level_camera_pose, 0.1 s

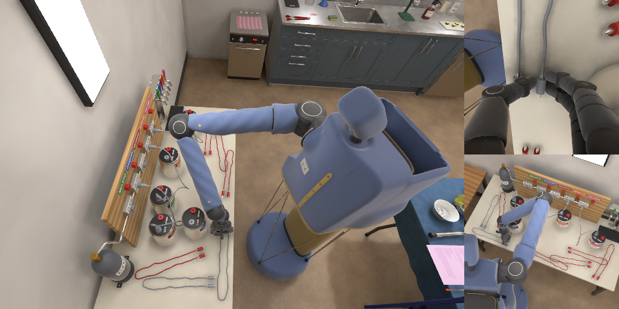R 21 1438 430, 1 100 0, -100 1 2, 14, tips 0 -20 177, 15 14 178, -15 18 178. Base. Camera 1460, 5 82 57, 100 -6 0
R505860358501600500400501502014t500500500i500500500m500500500 B500500500

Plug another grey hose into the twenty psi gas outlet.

R505860358501600500400501502010t500503499i500497500m500499500
